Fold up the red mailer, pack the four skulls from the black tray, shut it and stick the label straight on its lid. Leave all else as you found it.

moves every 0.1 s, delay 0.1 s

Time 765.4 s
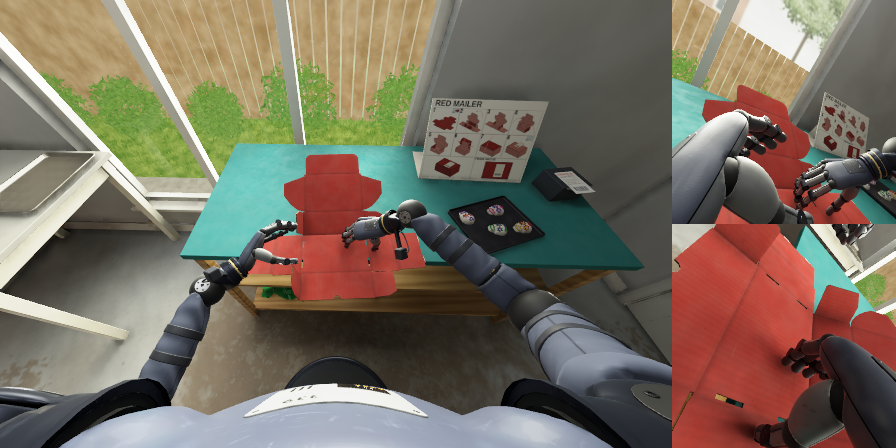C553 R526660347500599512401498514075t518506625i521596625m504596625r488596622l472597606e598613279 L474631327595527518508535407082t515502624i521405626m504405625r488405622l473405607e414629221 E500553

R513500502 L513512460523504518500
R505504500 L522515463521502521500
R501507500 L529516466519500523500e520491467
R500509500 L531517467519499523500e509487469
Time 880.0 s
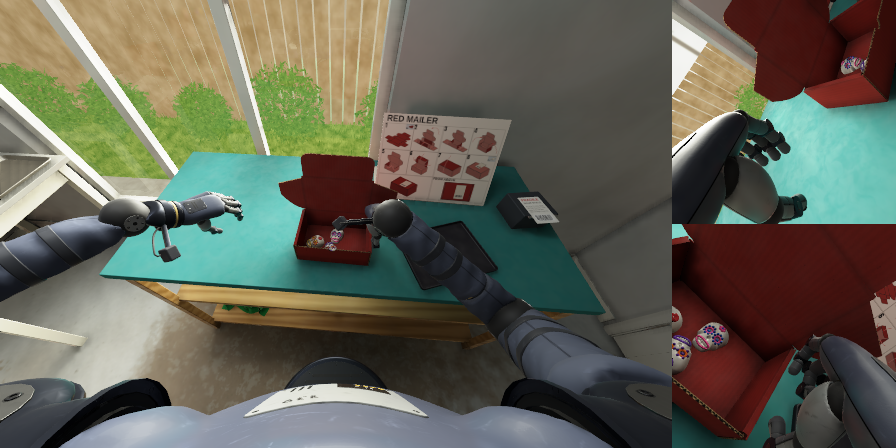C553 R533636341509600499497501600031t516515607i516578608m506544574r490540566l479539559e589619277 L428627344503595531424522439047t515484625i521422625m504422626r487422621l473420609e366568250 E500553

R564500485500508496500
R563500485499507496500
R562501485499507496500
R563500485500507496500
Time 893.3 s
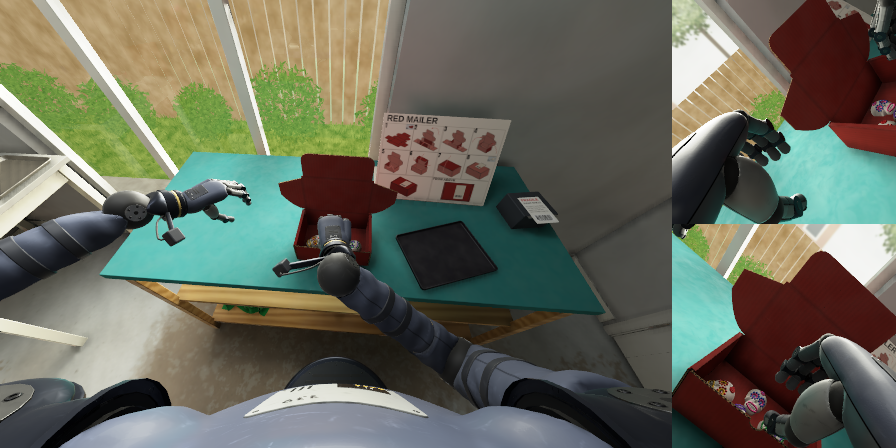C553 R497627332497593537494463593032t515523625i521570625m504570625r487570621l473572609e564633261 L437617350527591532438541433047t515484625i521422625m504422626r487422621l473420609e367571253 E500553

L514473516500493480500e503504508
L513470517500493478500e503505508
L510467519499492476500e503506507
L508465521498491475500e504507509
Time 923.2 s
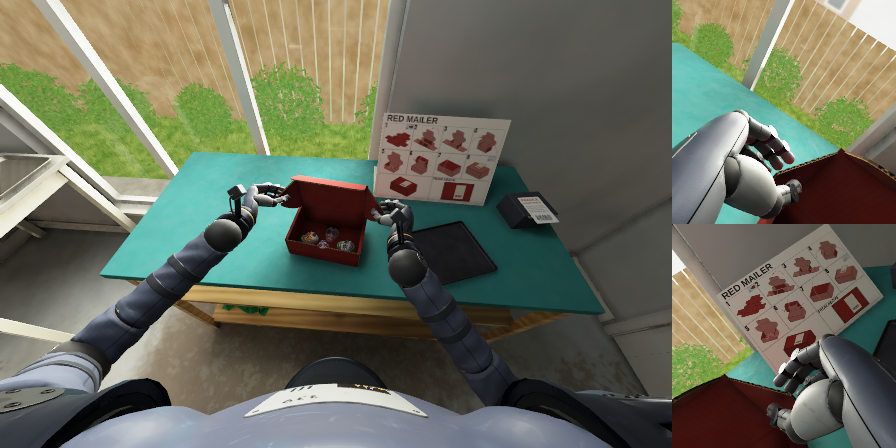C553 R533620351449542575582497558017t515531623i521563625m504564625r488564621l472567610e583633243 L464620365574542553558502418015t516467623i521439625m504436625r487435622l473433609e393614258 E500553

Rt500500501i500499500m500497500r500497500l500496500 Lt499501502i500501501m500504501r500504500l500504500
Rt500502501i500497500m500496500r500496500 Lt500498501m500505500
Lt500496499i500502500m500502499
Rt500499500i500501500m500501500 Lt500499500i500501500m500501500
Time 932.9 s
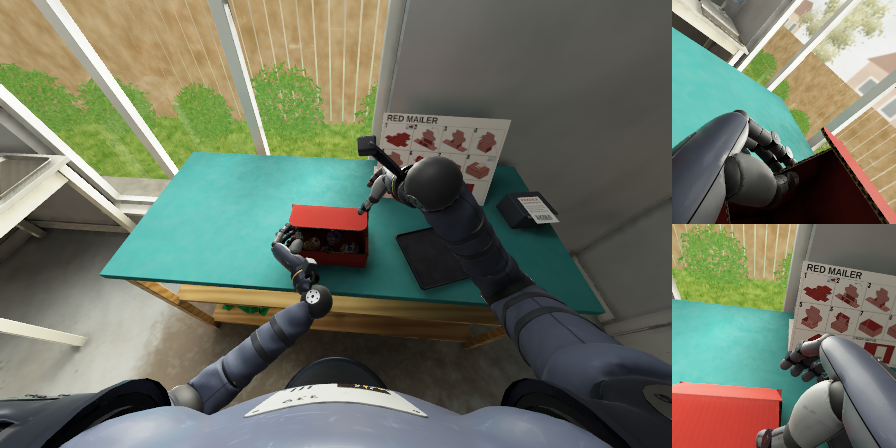C553 R520596341460591514534501594071t515504625i521590626m504590625r487590622l473592608e586609292 L473631343515510598599504485000t516460624i522446625m504445625r487448622l473448609e432635241 E500553

R456508509485488488500e476456536
R452514508486489489500e472458530 Li499504498m501502499r501504498
R450517508486489489500e466458526
R450519508486489489500e460457522
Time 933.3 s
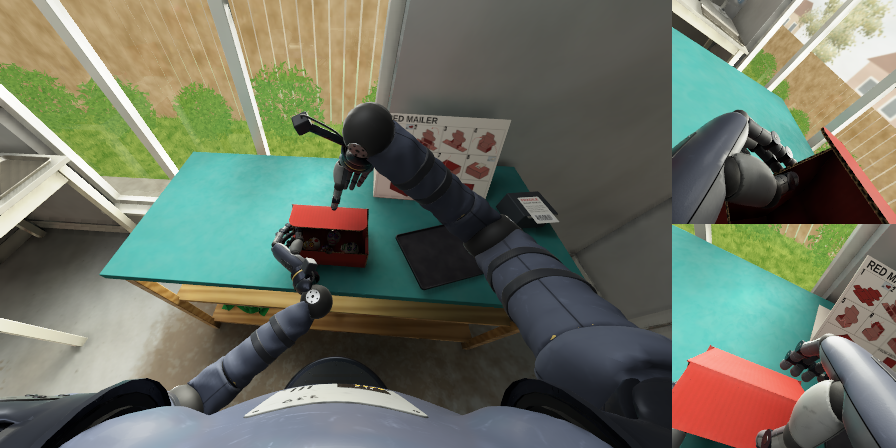C553 R502598344479597484517519597071t515504625i521590626m504590625r487590622l473592608e574589309 L473631343515510598599504485000t515460624i521446625m504446625r487448622l473448609e432635241 E500553

R452518508487490490500e456460516
R469511505492494494500e468475508
R489504502
L501500500
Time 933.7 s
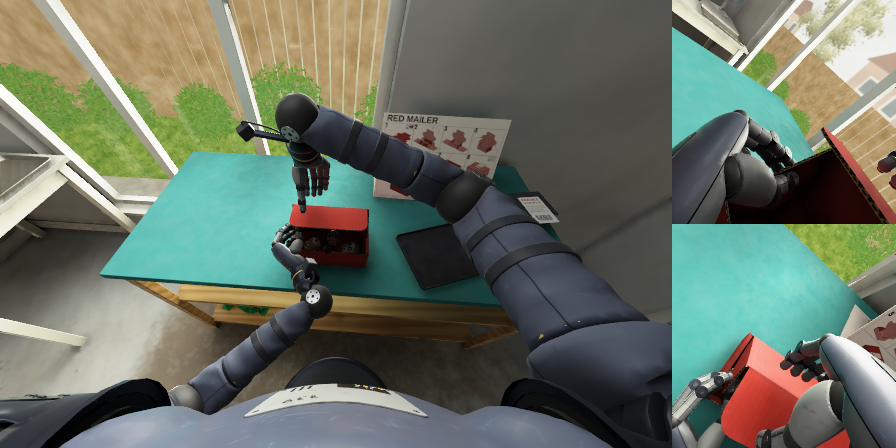C553 R484605346498593464508536593071t515504625i521590626m504590625r487590622l473592608e558573316 L474631343515510598599504485000t516460624i521446625m505446624r487448622l473448609e433635241 E500553

Lt499491497m499500500
hold
Lr501503498
R498501500 Lm500501500
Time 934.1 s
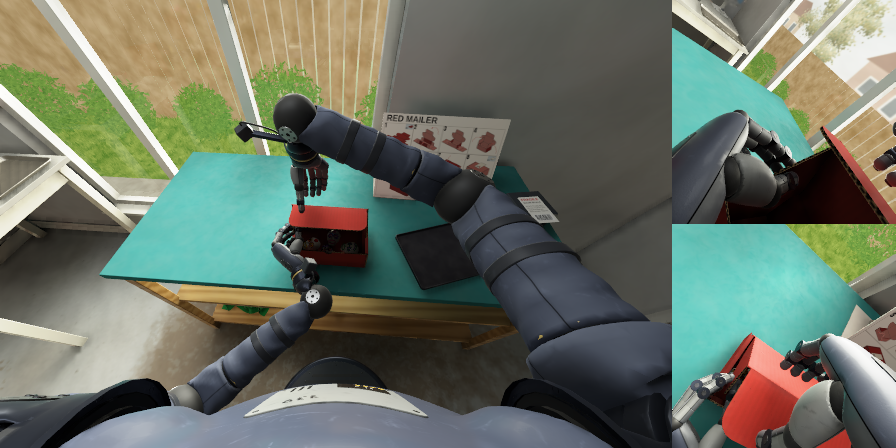C553 R483605347497593465508536593071t515504625i521590626m504590625r487590622l473592608e557573316 L473630343515511598599504485000t515460624i521446625m504446625r487448622l473448609e432635241 E500553

R499502501
hold
R500500500
Li500504499r500502499
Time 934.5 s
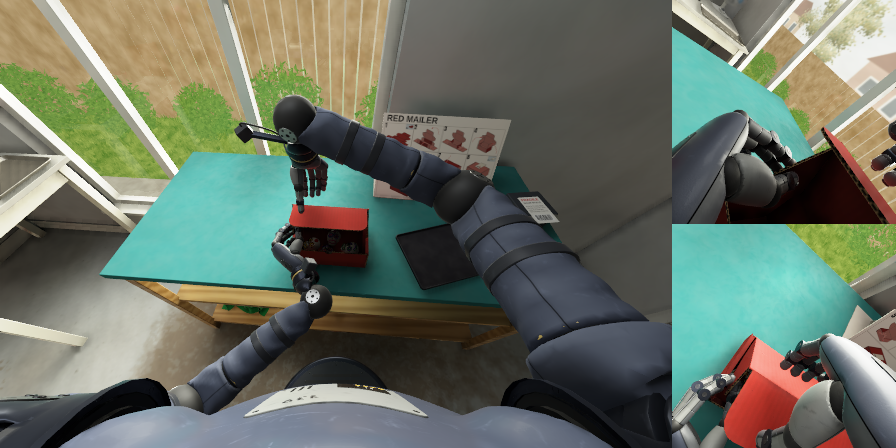C553 R483605347497594465508535593071t515504625i521590626m504590625r487590622l473592608e557573316 L473630343515511598599504485000t515460624i521446625m504446625r488448622l473448609e432635241 E500553

hold
R499503500
R499511499e503497501
R499517499e507495501
R499518500e505495501
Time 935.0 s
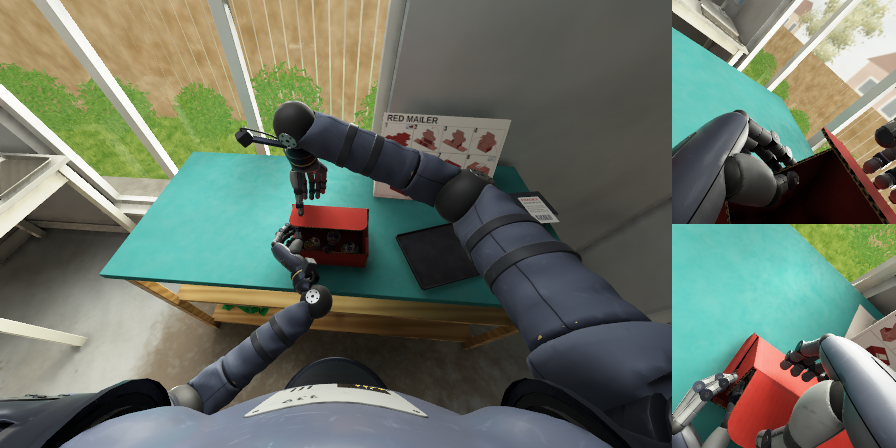C553 R483609346497594465508535593071t515504625i521590626m504590625r487590622l473592608e557573316 L473630343515510598599504485000t516460624i521445625m504446625r487447622l473448609e432635242 E500553

R499517499504500500500e505496501
R500516498512500499500
R500515499516500499500
R500514501515500499500
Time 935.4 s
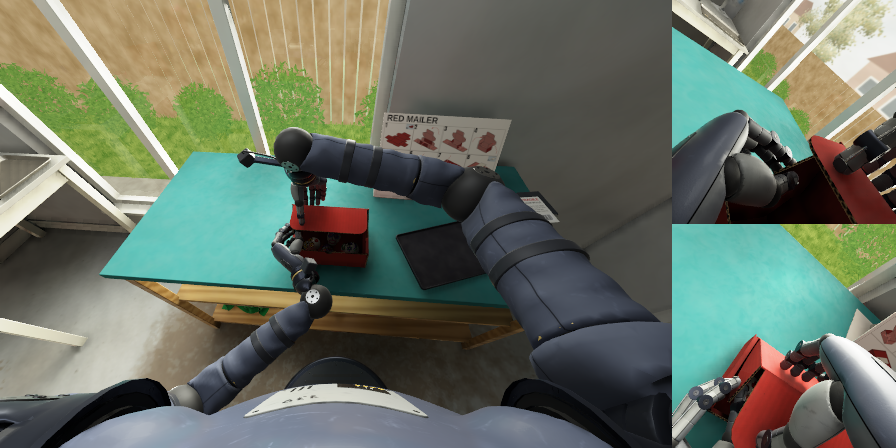C553 R482616346498597476508524597071t515503625i521590626m504590625r487590622l473592608e560571317 L473630343515511598599504485000t515460624i521445625m504446625r487447622l473448609e432635241 E500553

R500514503511500499500t500501499
R501514505506500499500
R501512505
R501507503501500500500
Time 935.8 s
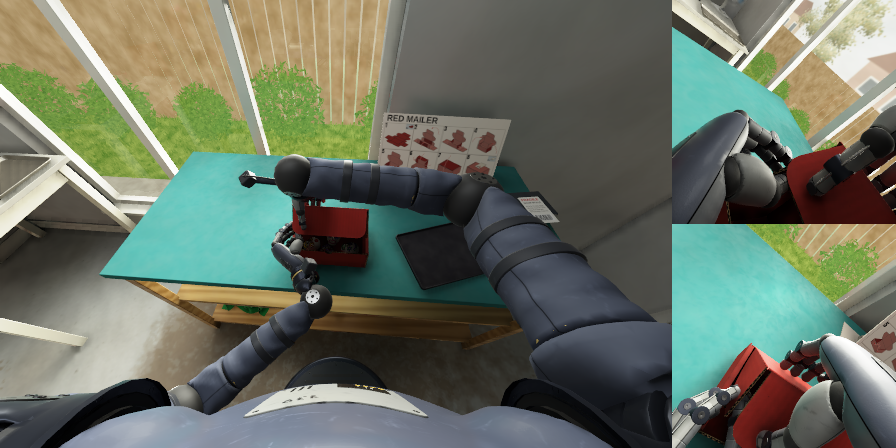C553 R483622348499599489508511599071t515503624i521590626m504590625r487590622l473592608e561574316 L473631343515511598599504485000t515460624i521445625m504446625r487447622l473448609e432635242 E500553

hold
R500501501
hold
Rt501502501 Lt500495498i500503499r500502499
Rt501502501 Lt500499500i500501500m500501500r500501500
Lt500501500i500499500m500499500r500499500l500498500
Rt501503501 Lt500503500i500497500m500497500r500497500l500497500
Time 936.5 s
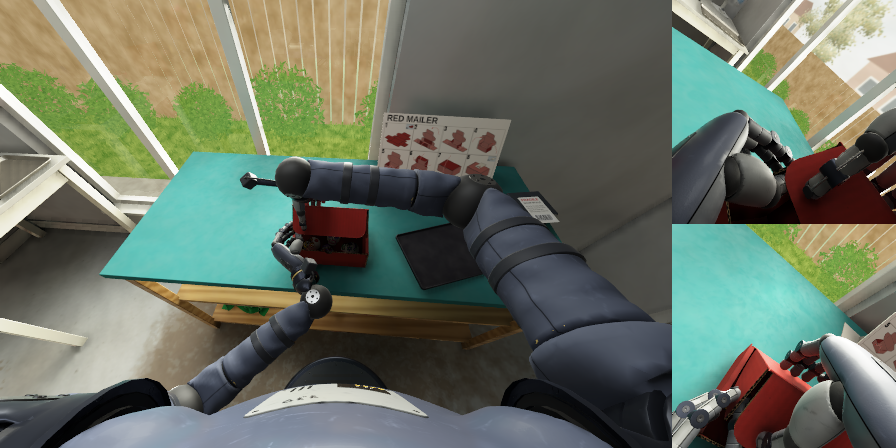C553 R482622349499599490508510599072t515503624i521590626m504590625r487590622l473592608e561575316 L473631343515510598599504485000t515460624i522445625m504445625r487447622l473448609e432635242 E500553

Li500497500m500496500r500496500l500496500
hold
Lt500502500i500499500
Rt501504500
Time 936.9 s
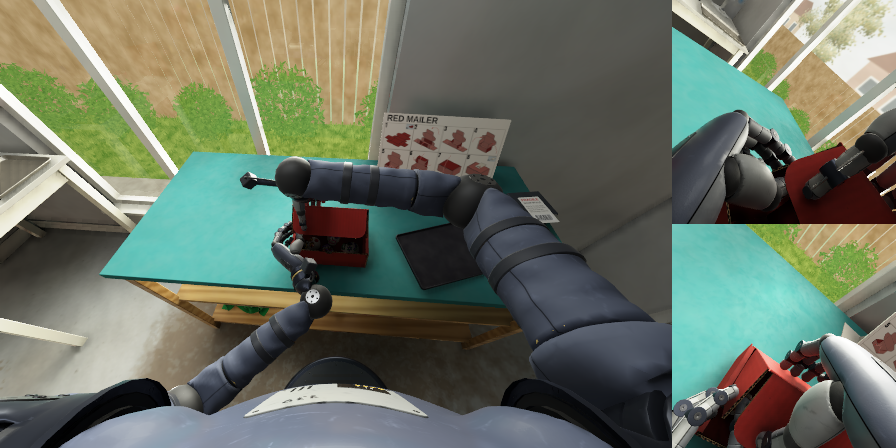C553 R482622349499599490508510599072t514503625i521590626m504590625r487590622l473592608e561575316 L473631343515511598599504485005t515462624i522442626m504442625r487443622l473444609e432635242 E500553

Rt502504500 L500499498t501505500i500497500m500498500r501494499l500493500
L500499494t501506501
L498499487t501507501m500497500l500493500
L496498481500501500500t501506501r500499500
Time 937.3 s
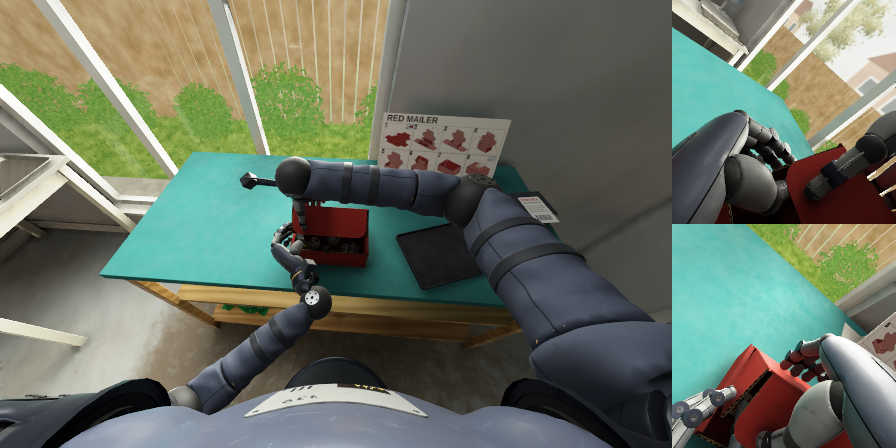C553 R482622349499599490508510599072t515503624i521590626m504590625r487590622l473592608e561575316 L473630342515511598599504484011t514466624i522439626m504440625r488439621l473439609e432635241 E500553

L488499483499506502500t501511500i500493500m500493500r499494500l500492500e472493487
L476503493497515506500t500510500i499490500m500490500r499491500l500491500e444483492
Rt501504500 L468505503496523509500t500504500i499494500m500494500r500494500l500494500
Rt500504500 L465506507495527510500t500508500i500489500m500489500r500490500l500489500
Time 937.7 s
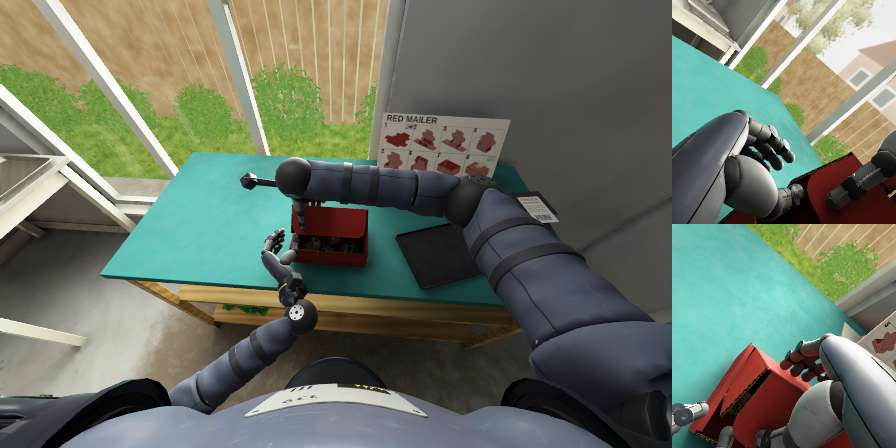C553 R482623349499599490508510599071t516504624i521590626m504590625r487590622l473592608e561575316 L468631336526514596596507473028t515476625i521433626m504434625r487433621l473431609e417632236 E500553

L467506509495527510500t500503500i500495500m500495500r500495500l500494500
L474505512495527510500t500511500i500487500m500487500r500488500l500487500e447456499
L483505516495528511500t500503500i500497500m500497500r500497500l500497500e466467497
Rt501502501 L491506519494528511500t500510500i500490500m500490500r500490500l500491500e478476504
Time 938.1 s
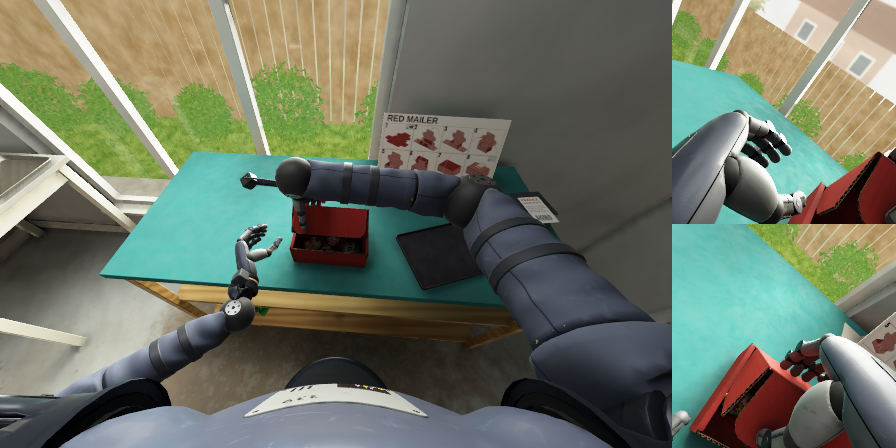C553 R483623349499599490508510599070t515505624i521590626m504590625r487590622l473592608e561575316 L456633339559527576575517436043t515482625i521424626m504424625r487423621l473421610e388613236 E500553

L496506522494528511500t500511500i500490500m500490500r500490500l500493499e485481515
L500505524495528511500r500490500e487481529
Rt500502500 L503505524495526510500l500496499e487476541
L504504522496523509500
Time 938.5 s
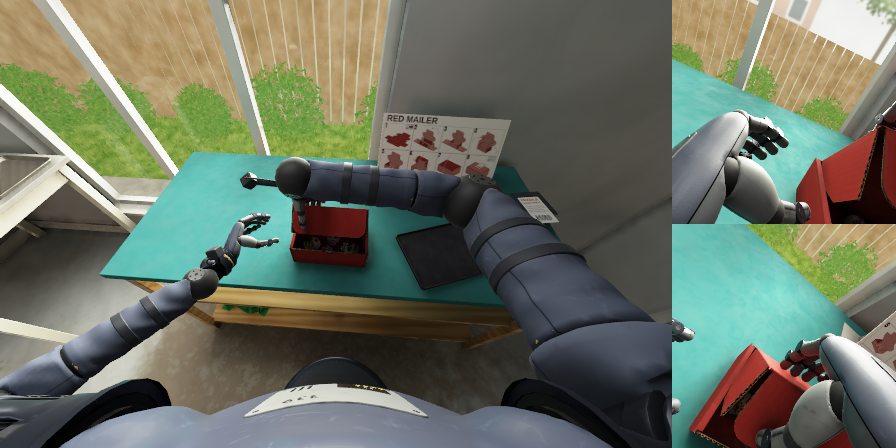C553 R482623349499599490508510599070t515505625i521590626m504590625r487590622l473592608e561575316 L455637347580543542537520409068t515494625i521412626m503412625r487411622l473412610e380603242 E500553

Rt500504500i500499500m500498500r500495500l500495501 L504503521497522509500
Rt500506500i500498500 L504504521496522509500
Rt500499500i500500499m501500500r500501500l500499501 L504505523495523509500
Rm500501500 L505506524495525510500
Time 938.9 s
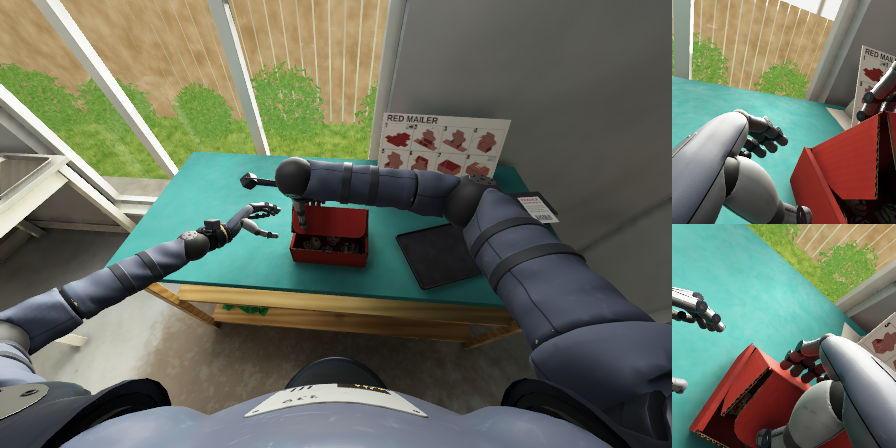C553 R482623349499599490508510599069t515505625i521590626m504589625r487587622l473588609e561575316 L456639355583555510501517401071t515497625i521410626m503410625r487410622l473410609e377591263 E500553

L507506525495526511500
Rl500502499 L508506525495527511500
Ri500500501 L508506524496527511500
R501501500 L506504518497521509500
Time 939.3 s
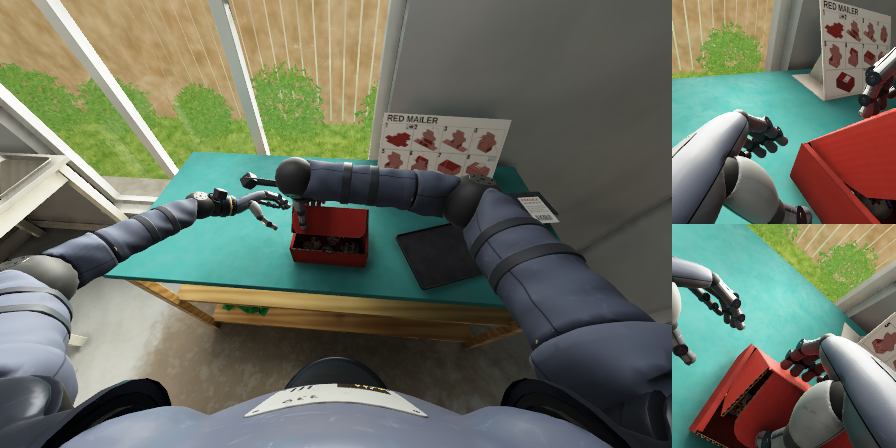C553 R483623349499599490508510599072t515503624i521590625m504590625r487590622l472590609e561575316 L459642364570566475461507408071t515497625i521410626m503410625r487410622l473409609e389586285 E500553

L503501508498510505500
hold
Rt499502500
Rt499503500
